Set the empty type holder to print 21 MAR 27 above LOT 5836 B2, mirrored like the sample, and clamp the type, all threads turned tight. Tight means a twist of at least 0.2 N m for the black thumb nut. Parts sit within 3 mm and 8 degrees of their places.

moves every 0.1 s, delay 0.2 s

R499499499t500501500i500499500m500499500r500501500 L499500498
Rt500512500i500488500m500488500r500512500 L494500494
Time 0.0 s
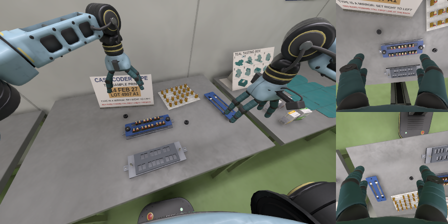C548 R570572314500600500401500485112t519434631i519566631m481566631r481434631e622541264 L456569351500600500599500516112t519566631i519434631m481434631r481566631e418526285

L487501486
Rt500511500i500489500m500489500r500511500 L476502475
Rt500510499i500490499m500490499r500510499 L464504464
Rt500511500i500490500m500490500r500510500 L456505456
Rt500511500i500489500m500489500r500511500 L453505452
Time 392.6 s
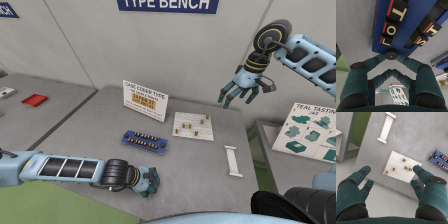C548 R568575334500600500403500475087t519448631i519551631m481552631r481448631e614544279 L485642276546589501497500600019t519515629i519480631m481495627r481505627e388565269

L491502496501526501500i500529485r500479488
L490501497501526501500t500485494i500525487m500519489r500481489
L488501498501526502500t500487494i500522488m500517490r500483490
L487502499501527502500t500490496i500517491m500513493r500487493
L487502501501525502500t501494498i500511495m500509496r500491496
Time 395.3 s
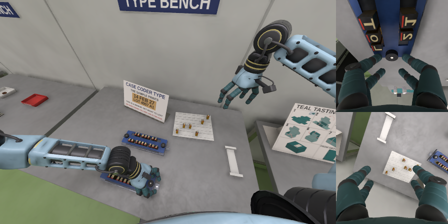C548 R568575334500600500403500475087t519448631i519551631m481552631r481448631e616544279 L484642275543589488527500596040t519526631i519471631m481476631r481524631e392558274

L500500501500475500500i500503500
L500500501500474499500
L500500501500476499500e495515489
L499499501500483500500
hold
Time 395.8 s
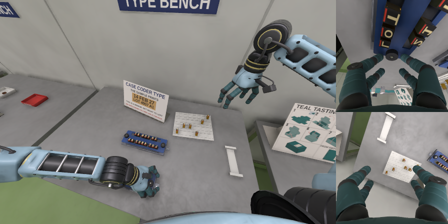C548 R568575334500600500403500475087t519448631i519551631m481552631r481448631e616544279 L484642276545589504491500600034t518525631i519475631m481476631r481524631e388564269

hold
L500500499
hold
Lt500498500i500501500m500501500r500499500
L500502498t500494500i500510500m500505500r500495500
L500504498
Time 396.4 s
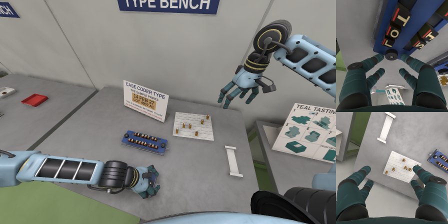C548 R568575334500600500403500475087t519448631i519551631m481552631r481448631e616544279 L484642277544589507483500599033t518525631i519475631m481476631r481524631e388565268

L500504498t500494500i500505500m500505500r500495500
Lt500494500i500499500m500505500r500495500
Lt500499499m500505500r500495500
L500504499t500497499i500504499m500501500r500498500
Lt500488495i500521492m500516493r500484493
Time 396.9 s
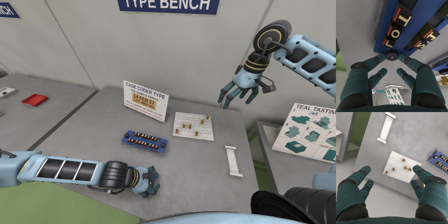C548 R568575335500600500403500475087t519448631i519551631m481552631r481448631e615544279 L484642277544589508483500599024t518520632i519480631m481482631r481518631e388566268

Lt500478490i500533483m500528484r500472484
L499503498500505499500t501472486i500540476m500534478r500466478
L499503498500513499500t501473487i500538478m500523484r500476484
L498503497500520499500m500522485r500478485
L498503497500524500500t500475488m500522486e509482515
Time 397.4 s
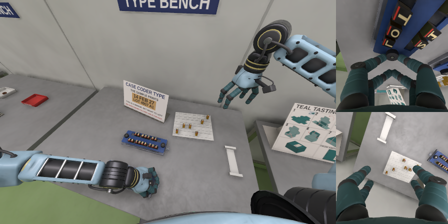C548 R568575335500600500403500475087t519448631i519551631m481552631r481448631e615544279 L484642276545589505489500599019t519518630i519482630m481495626r481505626e388565269

L497503497500526500500r500478486
L497503497501526500500
L496503497501526500500
L495503497501526500500
L494503498500526500500t500476489i500536479
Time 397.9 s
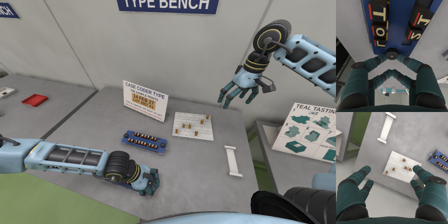C548 R568575335500600500403500475087t519448631i519551631m481552631r481448631e614544279 L484642275545589491520500598018t519517630i519483630m481495626r481505626e391559274

L495503498501527500500t500477490i500535480m500520487r500479487
L496503498501522500500
hold
hold
hold
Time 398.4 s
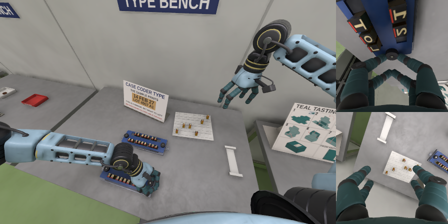C548 R568575335500600500403500475087t519448631i519551631m481552631r481448631e615544279 L484642274539589476551500586019t520517630i519482630m481495626r481505626e395556278

hold
Lt499478490i501534481m500519488r500481487
Lt499489496i500517493m500510495r500490495
Lt500501500i500499500m500499500r500501500
Lt500502500i500497500m500498500r500502500
Lt500504500i500496500m500496500r500504500
L498503500500501500500i500496500
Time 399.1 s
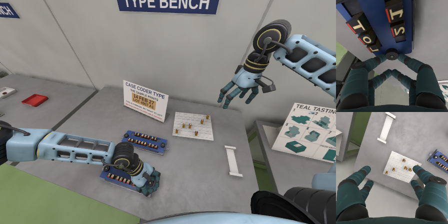C548 R568575335500600500403500475087t519448631i519551631m481552631r481448631e615544279 L484642274539589475554500584022t519520630i519481630m481493627r481507627e396556279

hold
Li500496501
L498502500t501503501i500496501
L498497500i500495502e501495501
L498489500t501504501
L496483500
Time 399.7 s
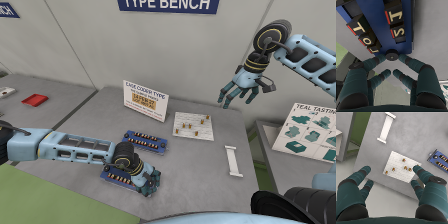C548 R568575335500600500403500475087t519448631i519551631m481552631r481448631e615544279 L484642274538589475555500584025t519521629i519480629m481490627r481510627e396556279

L491480501500499500500t500499500i500500501m500492502r500508502
L478484504500497500500t499499501i500501500m500490504r500511504
L462489509500494500500m500489504r500511504
L449494513500492500500m500492503r500508503
L442497516500491500500r500505501e461503447
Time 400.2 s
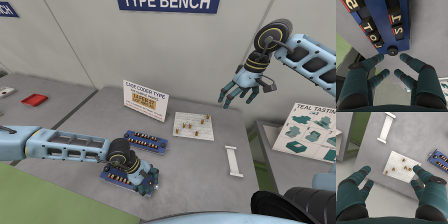C548 R568575334500600500403500475087t519448631i519551631m481552631r481448631e615543279 L479636275539589476553500585031t519523631i519476631m481484629r481517629e390551272

L439500516500491500500
L437501516500490500500t500501500m500498500
L437501517500490501500
L437500517500490501500
L441501516500491501500
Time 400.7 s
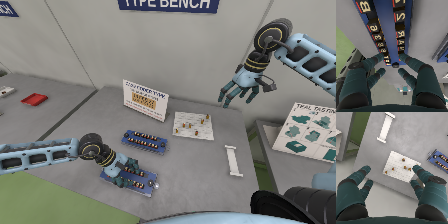C548 R568574334500600500403500475087t519448631i519551631m481552631r481448631e616543279 L455634283542589482541500591031t519523631i519477631m481477631r481523631e376552250

L445503515500492501500
L455507512500494501500
L468510509500495501500
L481514505
L491517502
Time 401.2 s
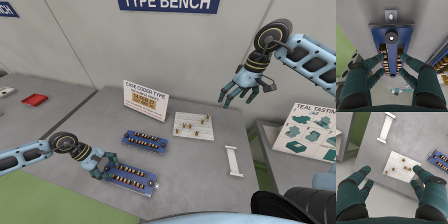C548 R568574335500600500403500475087t519448631i519551631m481552631r481448631e616543279 L433636290544589487529500596031t519524631i519477631m481477631r481523631e373553238

L497515500
L499509499
hold
hold
L506501497
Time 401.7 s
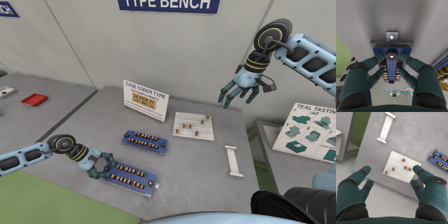C548 R568575334500600500403500475087t519448631i519551631m481552631r481448631e616543279 L429641291544589487528500596031t519524631i519477631m481477631r481523631e373554239

L511501497
L513501503t500499500i500499500
L510501510
L500501511t499500500
L490501509
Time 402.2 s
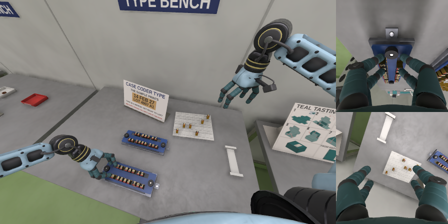C548 R568575335500600500403500475087t519448631i519551631m481552631r481448631e616544279 L432641291543589488528500596030t519523631i519477631m481477631r481523631e374554241

L483501508i500504500
L479501507t500501500
L480501493i500509499
L484502478i500512498
L497502475i500509498
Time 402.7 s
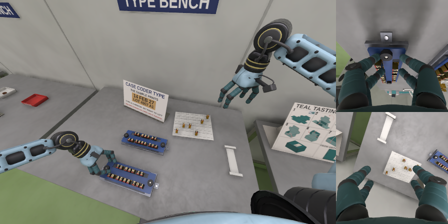C548 R568575335500600500403500475087t519448631i519551631m481552631r481448631e615544280 L427641295543589487527501596038t518523631i519470632m481477631r481523631e373554242

L509501480i500505499
L518500485i500502500
L521501490t500498500i500500501
L522501504i500502500m500504499r500496499
L517501518t500489498i500508498m500511497r500490497
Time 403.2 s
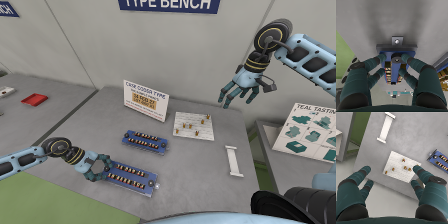C548 R568574334500600500403500475087t519448631i519551631m481552631r481448631e616543279 L428641288543590489527499596032t519529631i519481630m481477631r481523631e373555235

L505501521t500486496i500515494m500518494r500482494
L492500517t500490497i500514495
L483501514t500504502i500496501m500491503r500508503
L478501512t500508503i500497500m500486504
L478502497r500515504
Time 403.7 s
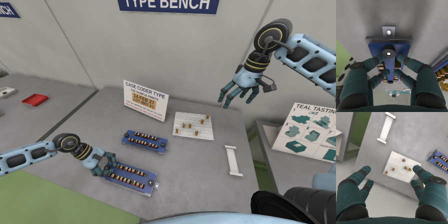C548 R568574335500600500403500475087t519448631i519551631m481552631r481448631e615544280 L431641293544589487527501596021t519515628i519477631m481492626r481508626e373555244

L483502480i500506499
L496501474i500506499m500497501
L509500479r500501500
L518500485i500501500
L522501490i500499500
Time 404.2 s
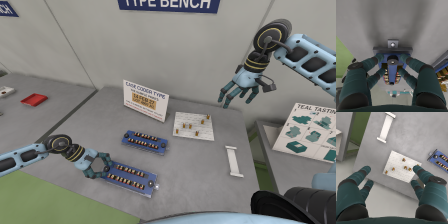C548 R568575334500600500403500475087t519448631i519551631m481552631r481448631e616543279 L426641289543589488527500596030t519524631i519478630m481477631r481523631e373555234

L523501504t499496500
L518501518t499493500e506499532
L505501521t499493500e506499529
L492501516i500499501e503497515
L483501511
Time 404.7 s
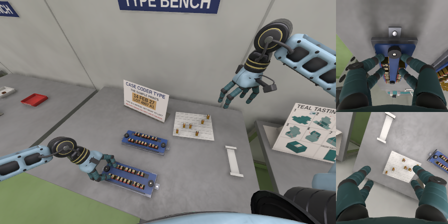C548 R568575334500600500403500475087t519448631i519551631m481552631r481448631e616543279 L432642291543589488527500596029t519522631i519477631m481476631r481524631e374555242

L479501508t500501500i500505500
L480501493t500502500i500509499
L485502478t500503500i500511498
L497502474i500509498
L509501479i500503499
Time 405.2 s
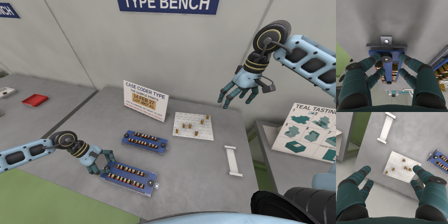C548 R568575335500600500403500475087t519448631i519551631m481552631r481448631e615544279 L426642294544589487527500596031t518522631i519475631m481476631r481524631e373555239

L518500485i500499500
L521501489t500498500i500497501
L520501497
L515501505t500492499
L506501508t500492499
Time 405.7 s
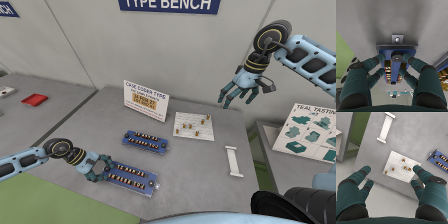C548 R568575334500600500403500475087t519448631i519551631m481552631r481448631e617544278 L430642287543589489527499596035t519529632i519478631m481476631r481524631e373555235

L497500507i500499500
L492500505t500499500
L491500503t500502500
L493499501
Lt500503500
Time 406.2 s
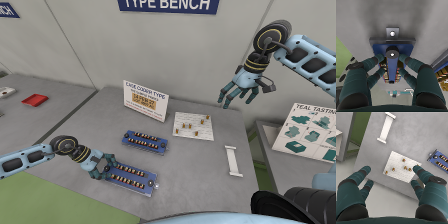C548 R568575335500600500403500475087t519448631i519551631m481552631r481448631e616544279 L430642291543589487527500596028t519521631i519477631m481476631r481524631e373555239

hold
hold
hold
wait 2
L501500499
hold
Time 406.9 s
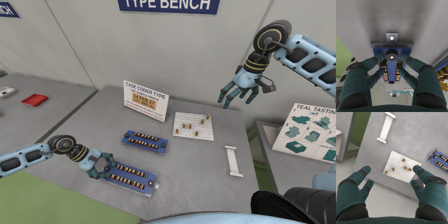C548 R568575334500600500403500475087t519448631i519551631m481552631r481448631e616544279 L429642291544589488528500596031t519524631i519477631m481476631r481524631e373555239

hold
L501501499t500491500i500504500m500506500r500496500
L501503499
Lt500496500i500504500r500496500
L500503499t500501500i500499500m500506500r500496500
Lm500504500r500496500
Lr500496500
Lt500495499i500508498m500508497r500493498
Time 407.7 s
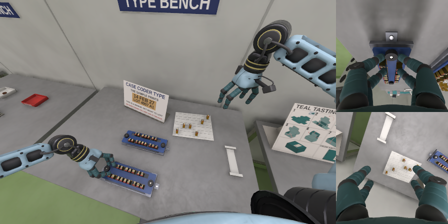C548 R568575335500600500403500475087t519448631i519551631m481552631r481448631e616544279 L429642291543589488528500596025t519519631i519478631m481483631r481519631e373556239

L500502499500501499500t500485494i500524491m500523489r500479490
L500502498500508499500t500475488i500537481m500534478r500467480
L499502497500516500500t500474487i500539478m500530479r500470480
L499502497500523500500i500537479m500524482r500475483
L499502497500525500500t500476488i500536480m500523484r500476484
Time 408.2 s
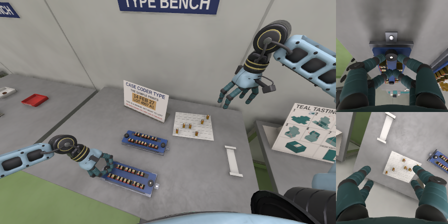C548 R568575335500600500403500475087t519448631i519551631m481552631r481448631e616544279 L429642291543589486532500595020t519517630i519480630m481497626r481507627e373556241

L498502497500526500500t500477489i500535481m500522485r500477485
L498502497500526500500r500478486e507498523
L498502497500526499500t500478490i500534482m500522486
L498502498500526499500m500521486
L497502498500526499500
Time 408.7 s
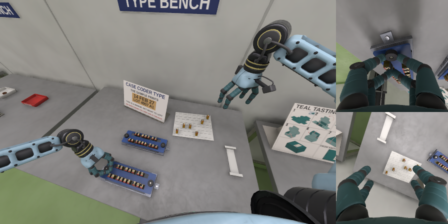C548 R568575335500600500403500475087t519448631i519551631m481552631r481448631e615544279 L429642290535589471563501578020t519516630i519481630m481497626r481507627e376555249

L497502498500526500500
L497502498500527500500
L498502498500525500500
L498502498500518500500r500479487
L499501497500510500500t499480491
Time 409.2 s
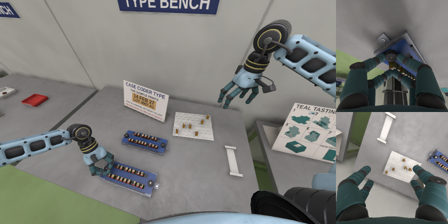C548 R568575335500600500403500475087t519448631i519551631m481552631r481448631e615544279 L428642289522589460587500550020t519516630i519481630m481496627r481507627e379555256

hold
hold
L500501497
hold
Lt500489496i500518493m500511494r500489494
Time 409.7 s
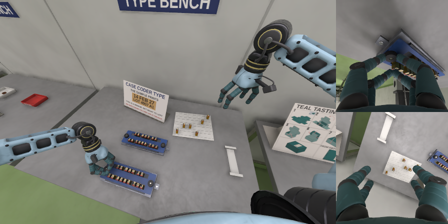C548 R568575334500600500403500475087t519448631i519551631m481552631r481448631e616544279 L427642289518589458592500540019t519516629i519481630m481496627r481507627e379555257

L500499497t501500500i500501500m500499500r500499500
Lt500502500i500498500m500498500r500502500
Lt500504500i500496500m500496500r500504500
L500499498500496500500t499506500i500494500m500488501r500510501
L501498499500488500500t499508501i500494501m500485503r500512503
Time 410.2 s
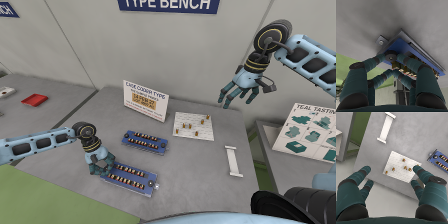C548 R568575334500600500403500475087t519448631i519551631m481552631r481448631e616544279 L427642289517589458592500539024t519518630i519479630m481494627r481508627e379555257

L501497500500481500500t499505501i500498500m500486503r500512503
L502498500500476499500t500501501i500501500m500490502r500509502
L501499500500475499500r500506501
L502500501500475500500m500496501r500503501
L501500501500475500500r500502501
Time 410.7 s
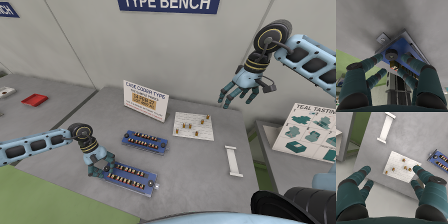C548 R568575334500600500403500475087t519448631i519551631m481552631r481448631e616544279 L428641289526589463581500558035t518525631i519474631m481478630r481522630e377555252

L502500501500475500500
L501499500500475500500e494496483
L501499500500475500500t500501500
L501499500500479500500
hold
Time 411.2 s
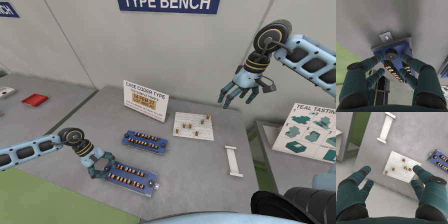C548 R568575334500600500403500475087t519448631i519551631m481552631r481448631e616544279 L429641290538589475555500584033t519524631i519475631m481476631r481525631e375555245

hold
hold
hold
L500503499t500495500i500505500m500505500r500494500
L499505499501499500500t500497499i500503499m500503499r500496499
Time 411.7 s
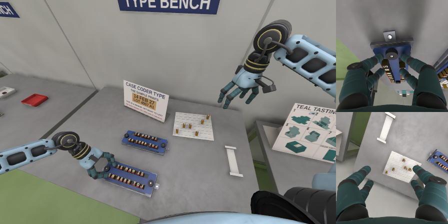C548 R568575334500600500403500475087t519448631i519551631m481552631r481448631e616544279 L429641290541589481542500591034t519525631i519475631m481476631r481525631e374555243

Lt500489497i500517495m500517495r500482494
Lt500496500i500504500m500504500r500495500
Lt500498501i500497501m500502501
L500502500t500504501m500499502r500501502
Lt500494498i500511497m500509497r500491497
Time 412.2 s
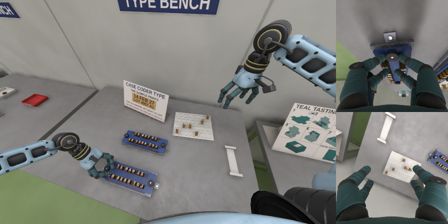C548 R568575335500600500403500475087t519448631i519551631m481552631r481448631e616544279 L429642291541589482541500591024t518519630i519480630m481484630r481515630e374555243

L500503499500502500500t500484493i500527488m500525487r500475487
L499502498500509500500t500474488i500539478m500535477r500465477
L499502498500517500500m500527481r500473481
L499502498500522499500t500475488i500538479m500526483r500475483
L498502498500525499500m500525483
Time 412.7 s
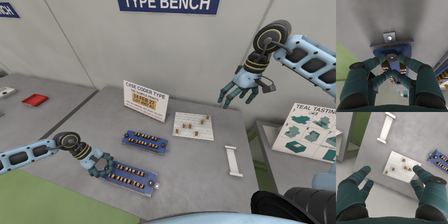C548 R568575335500600500403500475087t519448631i519551631m481552631r481448631e616544279 L429642291539589478548500588020t518517629i519482629m481495626r481504626e374555245

L498502498500526499500i500538478
L498502498500526500500
L497502498501526500500
L497502498501526500500
L496502499501526499500
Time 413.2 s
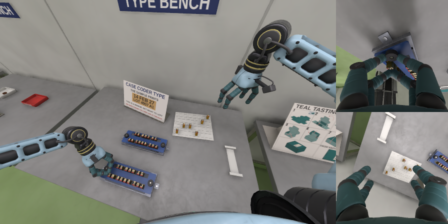C548 R568575335500600500403500475087t519448631i519551631m481552631r481448631e615544279 L428642289529589465576501565019t519517629i519482630m481495626r481505626e377556252

L497502499500525499500
L497502500500518499500e506498513
hold
L498502500501505500500
hold
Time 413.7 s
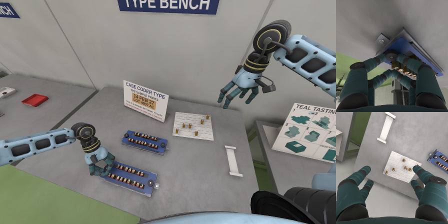C548 R568575335500600500403500475087t519448631i519551631m481552631r481448631e615544279 L427642289519589458591500541019t519517629i519482630m481495626r481505626e379555257

hold
hold
hold
hold
hold
